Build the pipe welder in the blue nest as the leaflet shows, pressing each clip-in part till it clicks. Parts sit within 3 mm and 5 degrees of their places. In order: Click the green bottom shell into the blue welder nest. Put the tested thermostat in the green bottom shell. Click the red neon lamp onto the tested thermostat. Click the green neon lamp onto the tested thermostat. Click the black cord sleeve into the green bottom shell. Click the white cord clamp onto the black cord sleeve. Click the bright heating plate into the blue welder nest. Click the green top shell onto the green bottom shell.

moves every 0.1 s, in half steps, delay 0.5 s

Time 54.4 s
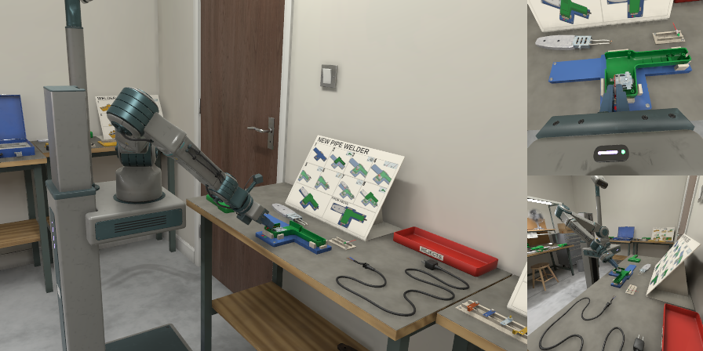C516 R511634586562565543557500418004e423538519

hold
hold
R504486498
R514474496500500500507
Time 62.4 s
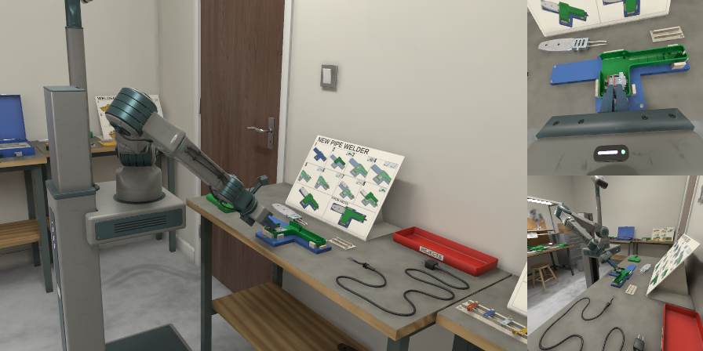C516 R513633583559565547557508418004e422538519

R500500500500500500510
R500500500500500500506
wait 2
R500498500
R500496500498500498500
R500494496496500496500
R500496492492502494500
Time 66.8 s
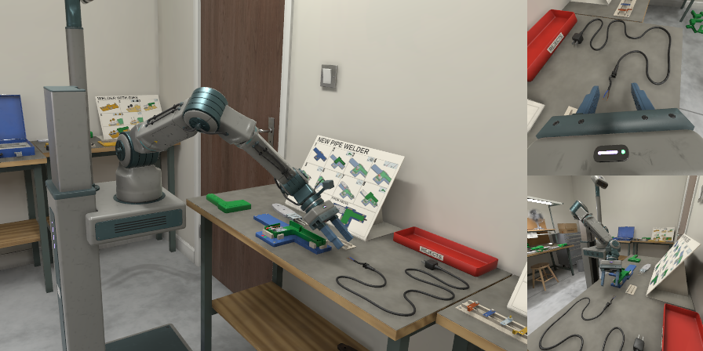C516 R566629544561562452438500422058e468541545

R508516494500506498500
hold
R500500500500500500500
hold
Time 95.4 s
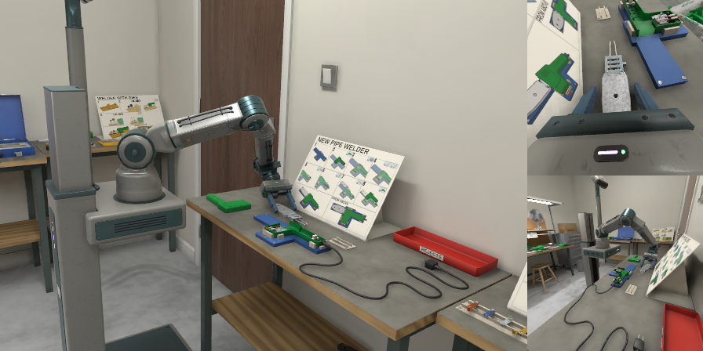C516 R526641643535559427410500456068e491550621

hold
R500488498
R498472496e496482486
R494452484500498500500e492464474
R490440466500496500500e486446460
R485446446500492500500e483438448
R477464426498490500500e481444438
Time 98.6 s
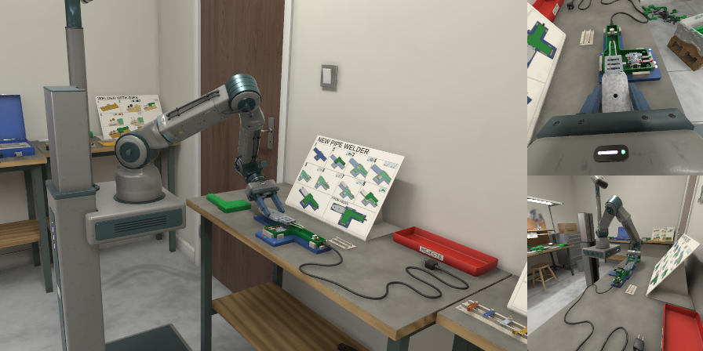C516 R516635612547558433418500443050e486533596

R500522500
hold
hold
hold
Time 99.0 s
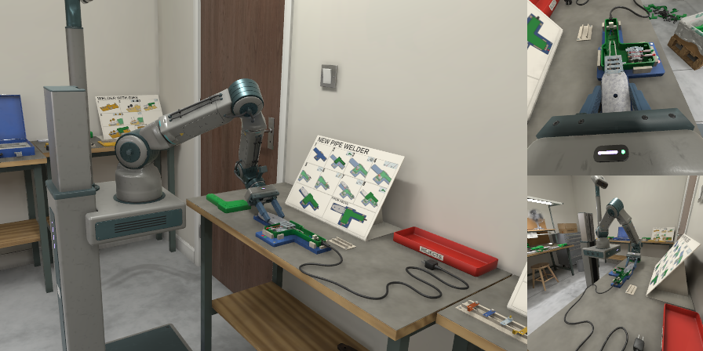C516 R516638612546557432418500443050e487536597

hold
R502516500
R502510500e502504486
R502504500
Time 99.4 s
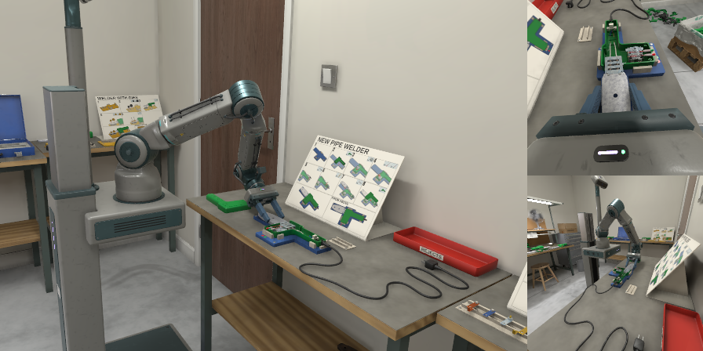C516 R515638612548555432418501443050e488537598

R502498500
R502498500502500504500
hold
hold
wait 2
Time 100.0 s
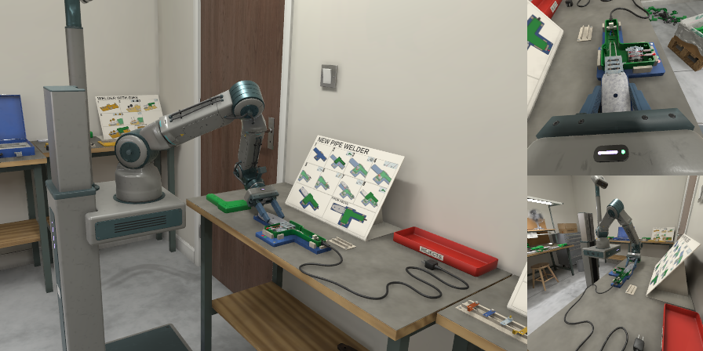C516 R515638612547557432418500443050e488537597

R500500500500500500500
hold
hold
hold
R500500500500500500514
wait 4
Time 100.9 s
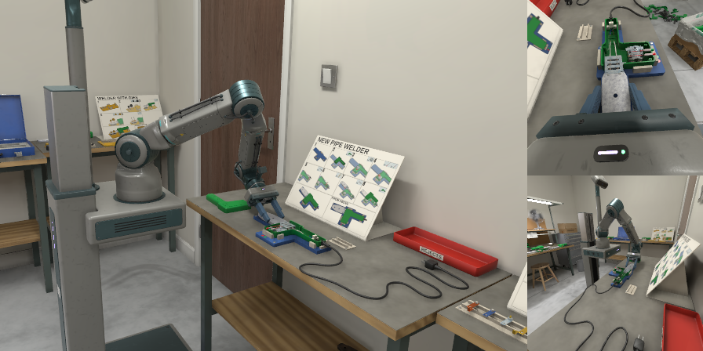C516 R515638612547557433418500443050e488536597

hold
R500482500500498502500
R502466502500496502500
R502460510500484502500
R502468516502470500500
R502478520502462500500
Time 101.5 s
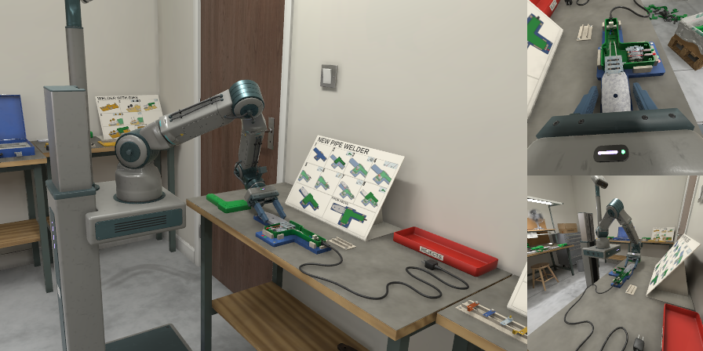C516 R516638612547557433418500443064e488536597

R502486520502460502500e482476484
R502492522500460502500e486482482
R502496520500460502500
R500498522502460500500
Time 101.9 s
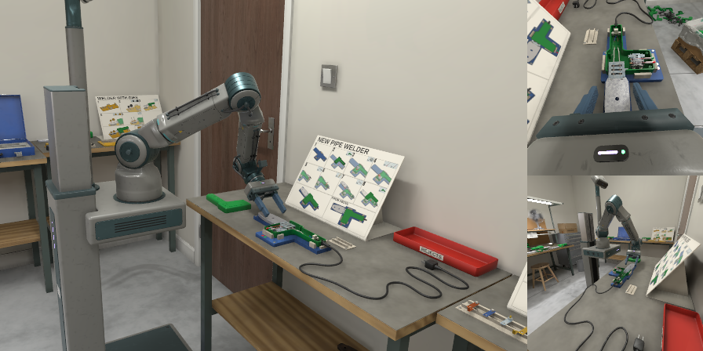C516 R516632614554558439425500434064e483529595

R500498522502462500500
R500500522502462502500
R498500522500460502500
R496500522500460502500
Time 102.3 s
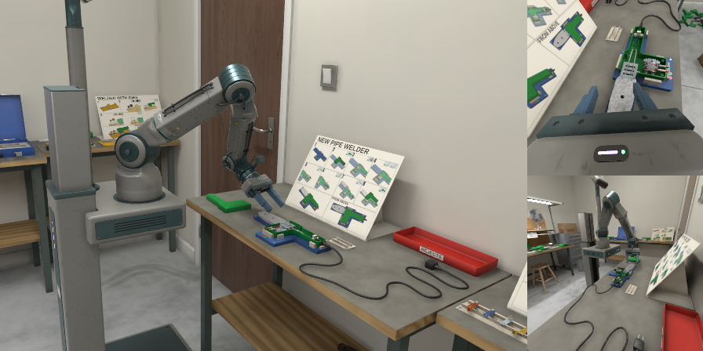C516 R516629618568559456447499415064e480524592

R496500524502460502500
R496500524502460502500
R496500522502460502500
R496500522500460502500
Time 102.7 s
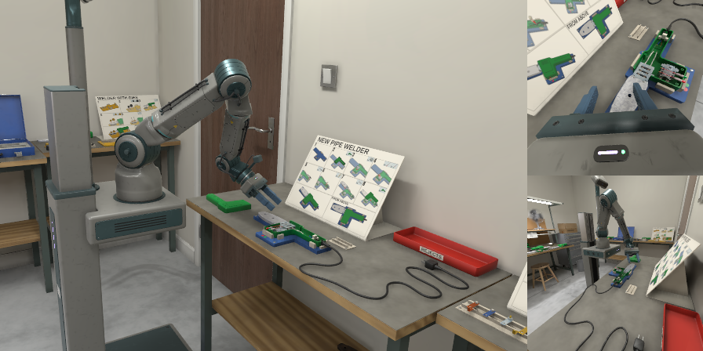C516 R516629623577560478472500404064e477521588

R494500522500460500500
R492500524500460500500
R490500524502460502500
R490500522502460502500
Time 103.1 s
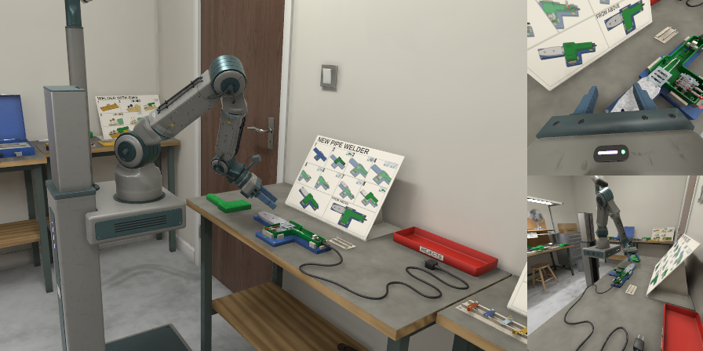C516 R515629628580561501501500400064e473518583

R490500522500460502500
R490500522500460502500
R488500522500460502500
R486500522500460502500
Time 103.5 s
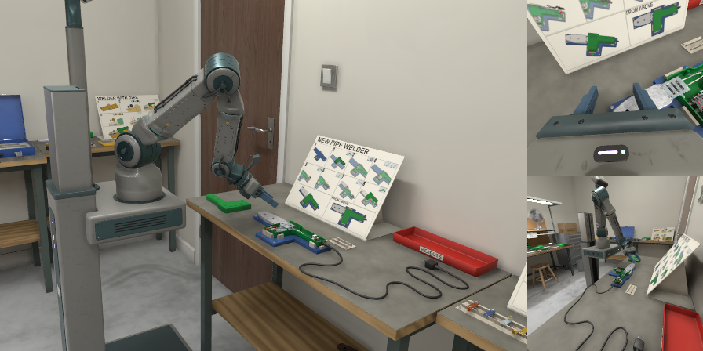C516 R514629632576561523529500404064e470517576

R488500522500460500500
R486500520500460500500
R484498520500460502503
R484498520500460502500
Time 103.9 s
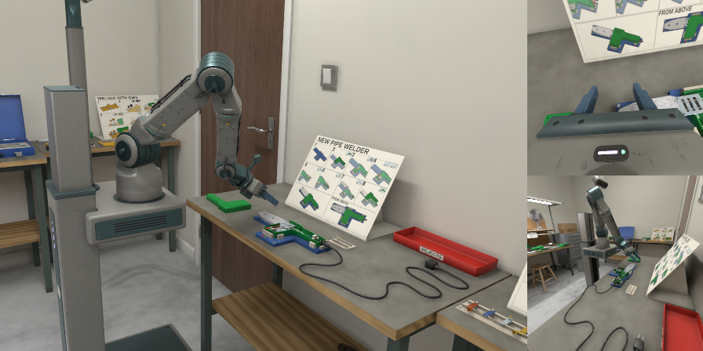C516 R512629636567562541552500415064e467517570

R484500522500460502500
R480500520500460502500
R480500518500460500500
R480500518500460500500
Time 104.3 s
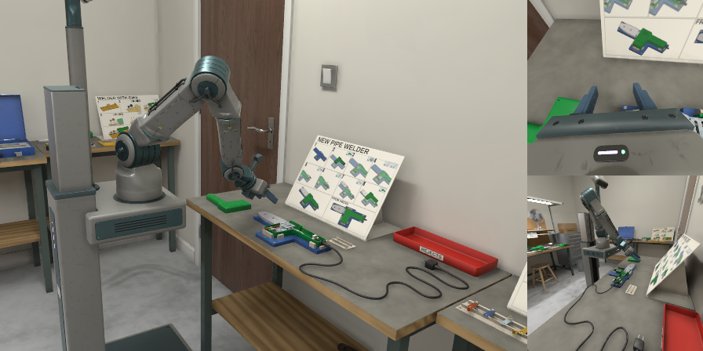C516 R509629641550563559577500436067e464521558

R478500518500460500500
R476500518500460500500
R476500516500460500500
R474500516500460502500
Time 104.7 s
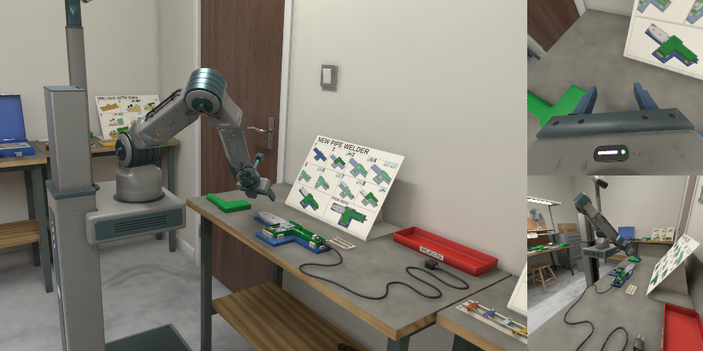C516 R505629645533564569590500457067e462527550

R472500516500460502500e514572484
R470498518500460500500e518562494
R468498516498460500500e522550506
R464500516498460500500e524542510
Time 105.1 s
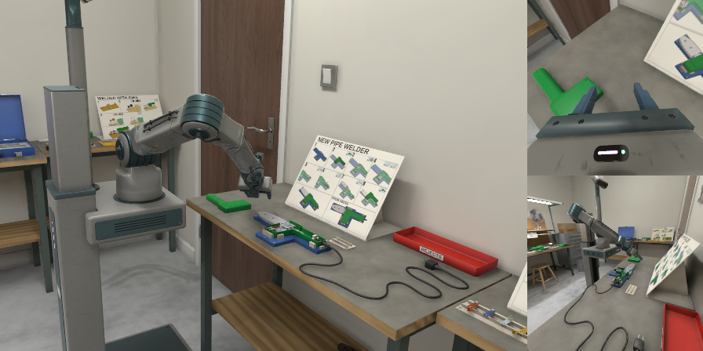C516 R500629649509564576599500488067e462546536

R458500514498460500500e524536514
R448500513500460500500
R436500513500462500503
R418500513500470500500
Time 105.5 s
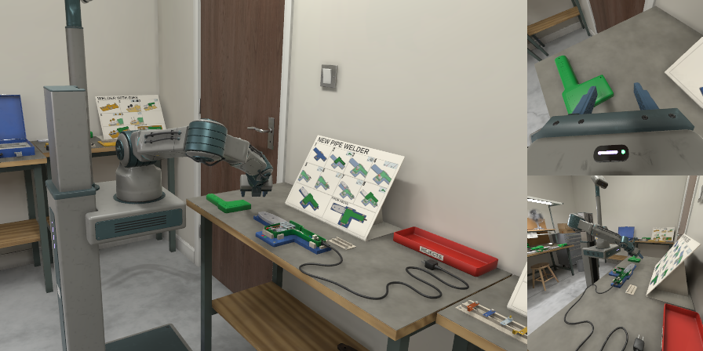C516 R495629652490564576599500513067e465557534

R410500511498478500500e506490506
R436498505e502490506
hold
R498500500
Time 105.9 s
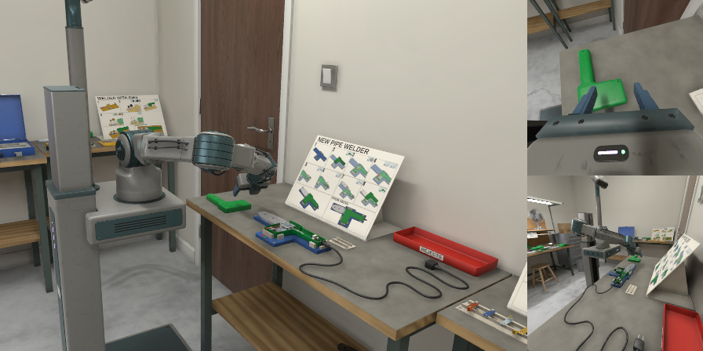C516 R484629655467565568590500544069e471565538

hold
R500500500
hold
hold
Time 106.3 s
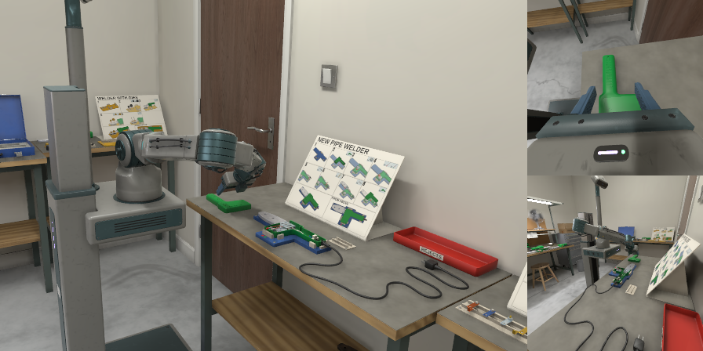C516 R471629657460566564585500553070e471563539

R486506500
R476512502
R480510502
hold
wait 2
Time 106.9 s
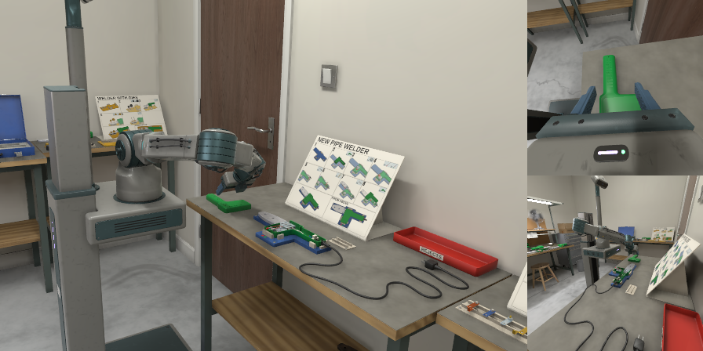C516 R470630657460566564585500552070e471563539

hold
R490506512500500500494
R480516526500498500484
R470530540
R467542544502500500500e537514546
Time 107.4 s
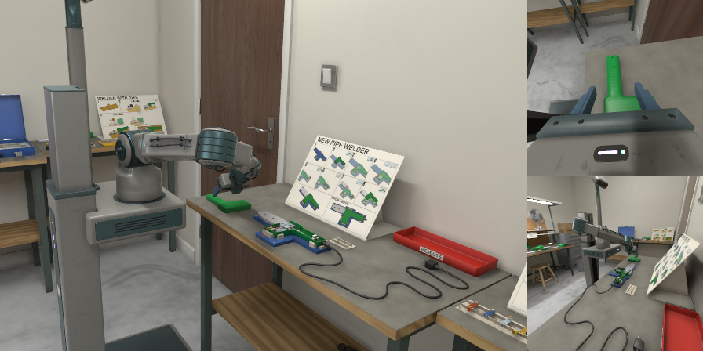C516 R468631657460566564585500552070e471562539

R476544530e528522532
R490536512
R500520500
hold
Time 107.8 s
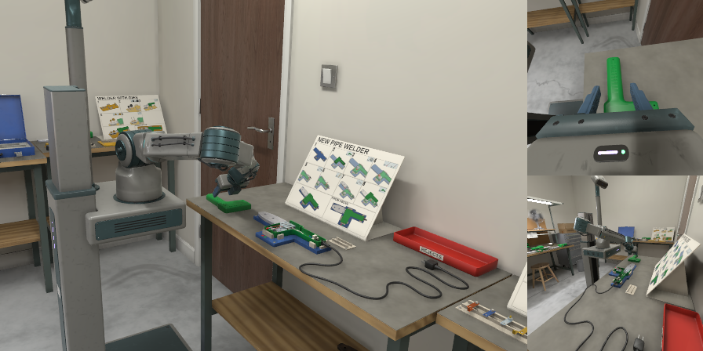C516 R464634662460566564585500553054e476562544

hold
hold
hold
R500500500500500500467
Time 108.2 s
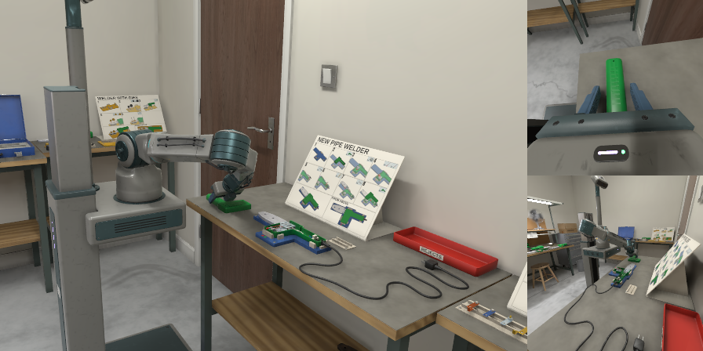C516 R461642666460565564585500553054e480566549

hold
hold
hold
hold
hold
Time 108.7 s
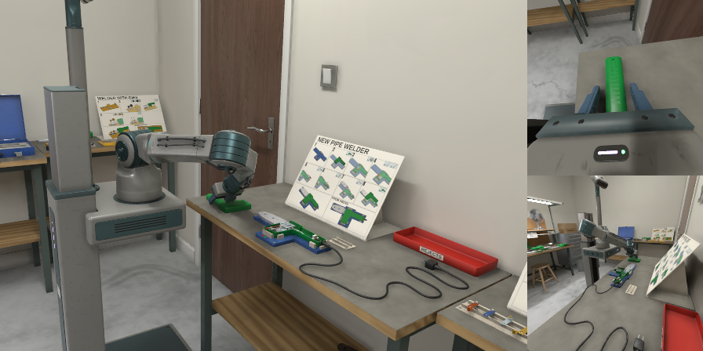C516 R461642666460565564585500553054e480566549

R500482500
R502464500500502500500
R514444494500512500500
R528434488500524500500e462446468
R538450482500532500500
R544476479500538500500
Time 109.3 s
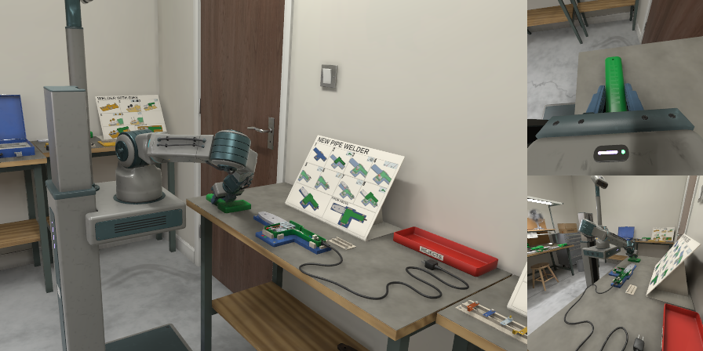C516 R461641666460565564585500553035e479565549

R548492479500540500500
R548496477500540500500
R546500477500540500500
R546500475500542500500
